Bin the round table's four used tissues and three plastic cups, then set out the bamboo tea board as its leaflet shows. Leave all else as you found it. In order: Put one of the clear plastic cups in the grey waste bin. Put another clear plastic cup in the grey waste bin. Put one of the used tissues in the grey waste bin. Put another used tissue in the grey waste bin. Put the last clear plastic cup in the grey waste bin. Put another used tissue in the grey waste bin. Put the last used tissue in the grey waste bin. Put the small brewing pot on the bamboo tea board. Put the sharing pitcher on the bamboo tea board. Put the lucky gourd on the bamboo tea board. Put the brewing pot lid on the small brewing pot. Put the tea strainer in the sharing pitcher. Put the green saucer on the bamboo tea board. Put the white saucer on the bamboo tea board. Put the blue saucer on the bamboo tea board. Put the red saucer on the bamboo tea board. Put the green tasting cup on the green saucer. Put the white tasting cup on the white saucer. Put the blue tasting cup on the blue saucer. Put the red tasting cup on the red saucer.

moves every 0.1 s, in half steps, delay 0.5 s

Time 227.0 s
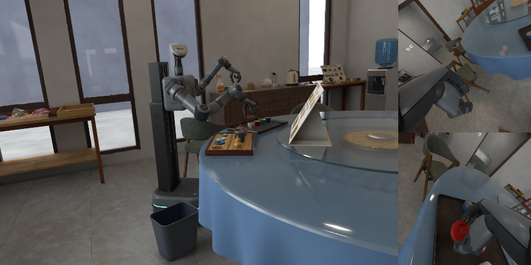C513 R583588762502600500599498517049t517512624i526577624m506578625r487540560e496570698 L579539907500600500401500517022t517472623i525434625m506434624r487460567e492552918

R440482376501522503500
R439486373501526503500
R439490373499530502500
R436496374499532502500
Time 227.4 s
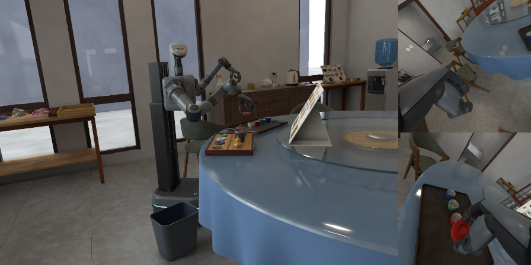C513 R573580741502600500600498507049t517512624i526577624m506578625r487541557e485568688 L579539907500600500402500517022t517472623i525434625m506434624r487460567e492552918

R438500375499536502500
R436506374499542502500
R436510374499544502500
R437514373499542502500
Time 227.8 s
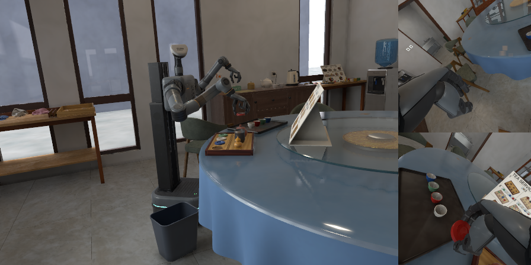C513 R558576710501600501599499486049t517512624i526577624m506578625r487542557e457563676 L579539906500600500402500517022t517472623i525434625m506434624r487460567e492553918

R437518373499540502500
R436524374497540501500
R438528375497536501500
R440530376499532502500
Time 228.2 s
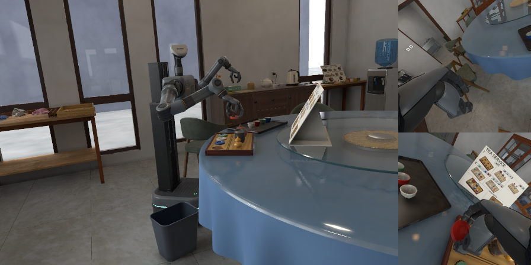C513 R546577687501600501592500462049t517512624i526577624m506578625r487542557e442561675 L578539907500600500402500517022t517472623i525434625m506434624r487460567e492553918

R445532374499528502500
R452532379499522502500
R461530388498516499500e496496500
R470526401498510499500t500513498r500501499
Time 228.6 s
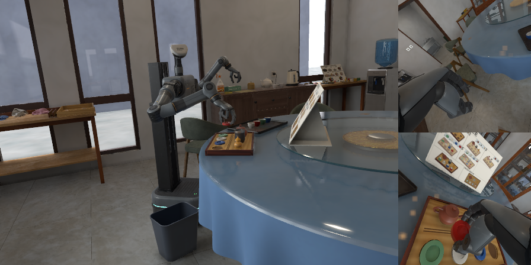C513 R530581657501600501576500435049t517512624i526577624m506578625r487542557e426564680 L578539907500600500402500517022t517472623i525434625m506434624r487460567e492553918

R479522416498506499500
R484518429
R489514447499502502500
R493508462
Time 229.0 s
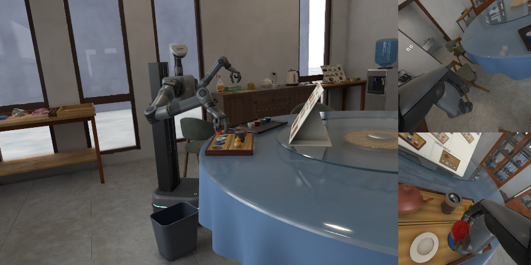C513 R520588631500600501564500423049t517512624i526577624m506578625r487542557e423565682 L578538906500600500402500517022t517472623i525434625m506434624r487460567e492553918

R496504480
hold
hold
hold
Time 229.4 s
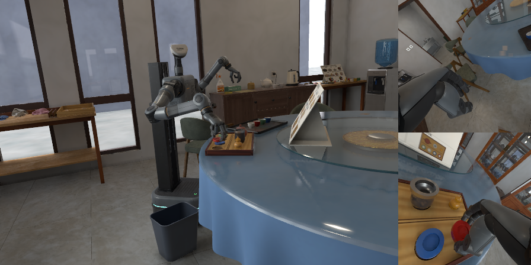C513 R516592615500600501561501421049t516512623i526577624m506579625r486543556e425564680 L578539906500600500402500517022t517472623i525434625m506434624r487460567e492553918

R498512499
R496526498
R496528498
R498524499
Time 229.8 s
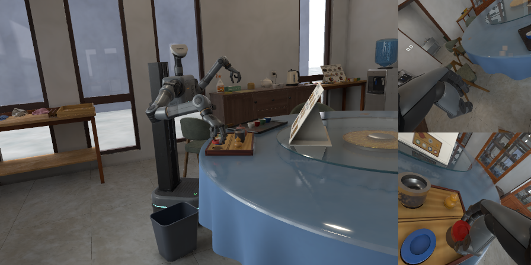C513 R515593613500600500561501421049t516512623i526577624m506579625r486543556e426563680 L578539907500600500402500517022t517472623i525434625m506434624r487460567e492553918

R500518500
R500514500t501510500i500496500m500495499
Rt500503500i500499500m500498500
Rt500499500i500501500m500501500
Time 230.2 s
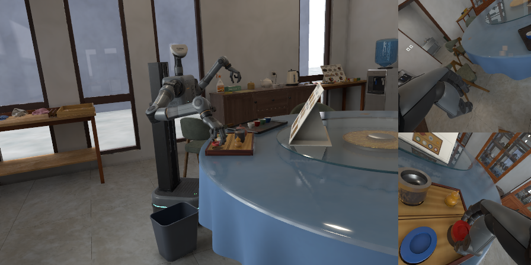C513 R515597613500600500561501421049t516512623i526577624m506579625r486543556e426565681 L578539906500600500402500517022t517472623i525434625m506434624r487460567e492553918

Rt500499500
Rt500499500i500502500m500502500
Rt500498500i500503500m500503500
Rt500496500i501506500m500507500r500499502
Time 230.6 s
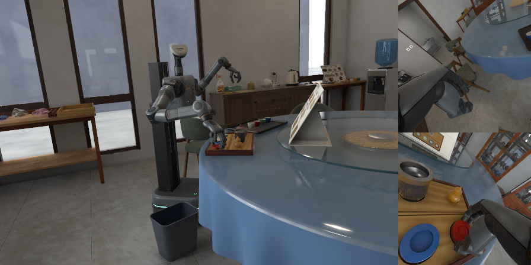C513 R515600612500600500561500421050t516511624i526578625m506579625r486543556e426566681 L578539907500600500402500517022t517472623i525434625m506434624r487460567e492553918

Rt501498500r500499505
Rr500499506
Rm500502499r500499505
R502498501t500501500r500499505
